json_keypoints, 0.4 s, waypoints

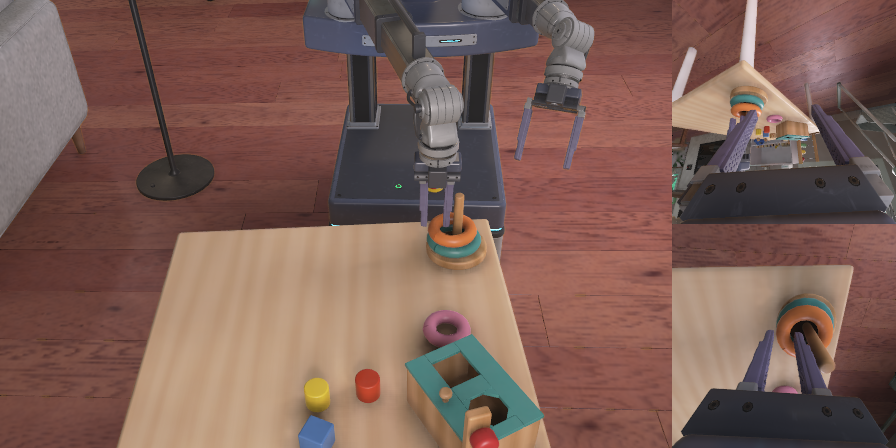R 755 42 78, 0 0 -100, 0 100 0, 29. L 637 244 140, 63 -22 -74, 32 95 0, 80. Camera 1775 17 877, -78 -12 -62, -11 99 -6
{"right": {"points": [754.4, 42.7, 198.3, 755.0, 17.5, 78.4, 754.9, 66.8, 78.2]}, "left": {"points": [561.4, 269.5, 228.7, 653.5, 290.9, 139.4, 621.4, 196.2, 139.6]}}

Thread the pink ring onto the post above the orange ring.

{"right": {"points": [758.7, 41.9, 204.8, 760.6, 16.4, 85.0, 761.0, 65.7, 84.7]}, "left": {"points": [562.0, 269.0, 235.8, 653.3, 291.0, 145.9, 621.2, 196.3, 145.8]}}
